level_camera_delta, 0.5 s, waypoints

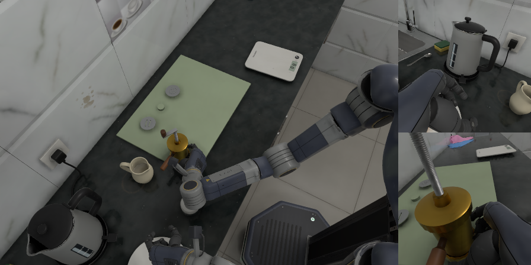R -90 955 440, -55 71 45, 64 0 77, 51, tips 15 2 124, 15 93 126, 6 43 74, -10 40 66, -21 39 59. L -128 826 148, -22 70 68, 95 0 30, 22, tips 15 -21 125, 15 -72 126, 6 -43 75, -10 -40 66, -21 -39 60. Base. Camera 1881, -3 87 49, 100 3 0

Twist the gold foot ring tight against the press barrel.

R498500502500498500476t503540495i503463496m500500497r500500497l501500497 L499500500500500500499t500500500i499501499m500500499r500500501l500500500
